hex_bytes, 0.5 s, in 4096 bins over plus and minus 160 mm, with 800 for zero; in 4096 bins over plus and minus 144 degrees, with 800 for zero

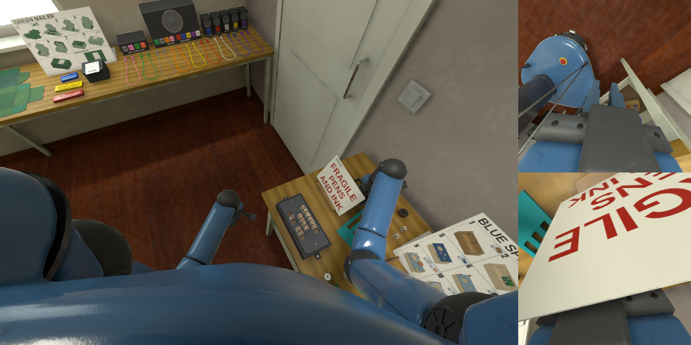R 419 774 335, 0 100 0, -14 0 99, 26. L -108 889 282, 0 100 0, 51 0 86, 20. Base. Camera 1587, 0 86 51, 100 0 0

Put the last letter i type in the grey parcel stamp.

7FC80492F800800800C0E800800800800800800C90800800800
